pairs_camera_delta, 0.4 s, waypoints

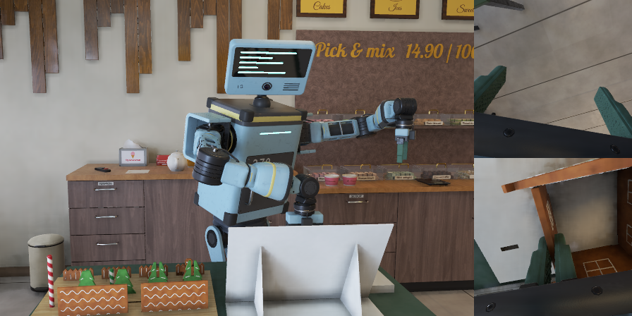R 214 294 1421, 0 99 13, 100 -1 9, 7. L 668 1 1795, -1 99 12, 48 -10 87, 110. Base. Camera 1367, 0 -99 -12

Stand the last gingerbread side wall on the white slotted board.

R: position x=+0 y=+10 z=+1 rotation rx=-0.1 ry=+0.0 rz=+0.0 grip=+1 | base forward=-1 left=+0 turn_left=+0.0
